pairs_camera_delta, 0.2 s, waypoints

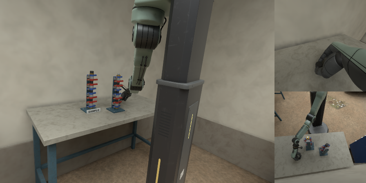R -180 101 1566, -58 79 22, 8 -21 97, 12, tips 20 34 148, 21 77 150, 8 52 86, -13 48 77. Base. Camera 1205, 9 -97 -21

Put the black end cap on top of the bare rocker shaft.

position x=+0 y=-1 z=+0 grip=-12 thumb thumb_x=+1 thumb_y=+6 thumb_z=-2 index index_x=+1 index_y=-6 index_z=-2 middle middle_x=+0 middle_y=+0 middle_z=-4 ring ring_x=+0 ring_y=+0 ring_z=-3 | base forward=+0 left=+0 turn_left=+0.0
